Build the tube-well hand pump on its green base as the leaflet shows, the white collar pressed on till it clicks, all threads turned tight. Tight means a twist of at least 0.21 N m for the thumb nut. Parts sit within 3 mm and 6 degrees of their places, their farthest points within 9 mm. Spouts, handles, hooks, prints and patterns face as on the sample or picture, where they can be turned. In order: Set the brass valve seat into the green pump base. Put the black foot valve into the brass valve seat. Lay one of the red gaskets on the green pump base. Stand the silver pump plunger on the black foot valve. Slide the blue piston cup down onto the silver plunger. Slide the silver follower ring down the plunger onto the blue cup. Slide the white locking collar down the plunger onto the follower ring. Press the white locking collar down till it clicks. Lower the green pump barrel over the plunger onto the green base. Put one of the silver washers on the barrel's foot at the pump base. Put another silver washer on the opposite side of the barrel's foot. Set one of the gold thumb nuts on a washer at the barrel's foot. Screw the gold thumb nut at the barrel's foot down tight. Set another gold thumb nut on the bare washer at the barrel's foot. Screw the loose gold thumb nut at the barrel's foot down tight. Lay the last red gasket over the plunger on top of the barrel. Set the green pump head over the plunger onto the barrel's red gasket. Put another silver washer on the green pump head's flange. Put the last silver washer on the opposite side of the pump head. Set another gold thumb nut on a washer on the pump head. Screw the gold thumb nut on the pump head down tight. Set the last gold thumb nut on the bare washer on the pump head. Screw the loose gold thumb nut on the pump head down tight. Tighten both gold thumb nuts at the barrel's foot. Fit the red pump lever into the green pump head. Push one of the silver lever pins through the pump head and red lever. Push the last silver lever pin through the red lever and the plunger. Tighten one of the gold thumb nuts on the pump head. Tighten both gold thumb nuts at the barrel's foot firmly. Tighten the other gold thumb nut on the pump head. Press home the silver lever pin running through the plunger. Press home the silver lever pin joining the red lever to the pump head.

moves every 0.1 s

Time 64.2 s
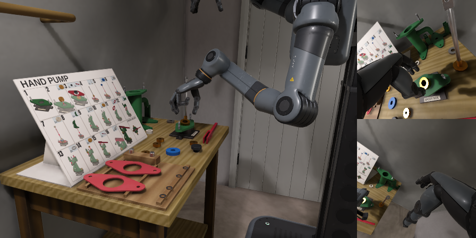C515 R525458543500600500408500540096t517487622i529606623m506607625r482607621e599436606 L506557501498600503600502492051t517487624i527420625m506419625r487460566e579537426

Lt500513501i502485501m500522485
Lt500521499i502479499m500532467
Lt500521498i502482498m500527457
Li501489498m500515470
hold
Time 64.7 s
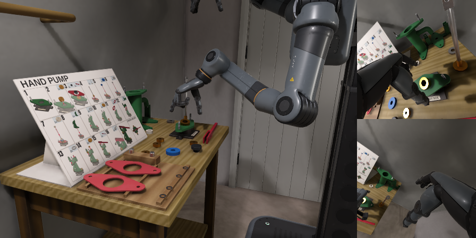C515 R525458543500600500408500540096t517487622i529606623m506607625r482607621e599436606 L506557501498600503600502493068t517510622i529396624m506455582r487460566e579537426

Lm500501494
Lm500500495
hold
hold
hold
hold
